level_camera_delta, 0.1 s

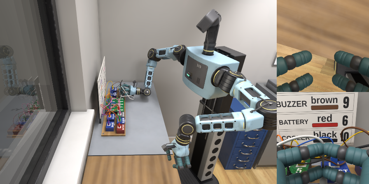R -124 753 1407, -99 -12 -6, -6 2 100, 0, tips 19 -4 109, 19 6 109, -19 6 108, -19 -6 108. L 191 719 640, -11 99 -4, -36 0 93, 27, tips 19 22 109, 19 -21 109, -19 -22 109, -19 21 109. Base. Camera 854, 2 48 88, 100 -4 0

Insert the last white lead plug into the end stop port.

R502507499500500499501t500513488i500481482m500484484r500516484 L500500500500500500501t500501500i500500500m500499500r500500500 B500500500
